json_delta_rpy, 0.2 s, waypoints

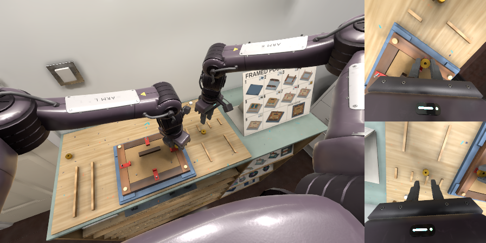R 490 -274 116, 0 0 -100, -34 94 0, 28. L 429 -120 81, 7 -12 -99, -86 -51 0, 24. Base. Camera 128 -29 633, 58 -22 -78, -35 -94 0

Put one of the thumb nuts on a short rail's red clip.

{"right": {"position": {"x": 0.5, "y": -0.2, "z": -0.1}, "rotation": {"roll": 0.0, "pitch": 0.0, "yaw": -0.6}}, "left": {"position": {"x": -0.1, "y": -0.2, "z": -5.9}, "rotation": {"roll": 0.0, "pitch": -0.1, "yaw": 0.0}, "grip": 0.25}, "base": {"forward": 0.0, "left": -0.3, "turn_left": 0.0}}
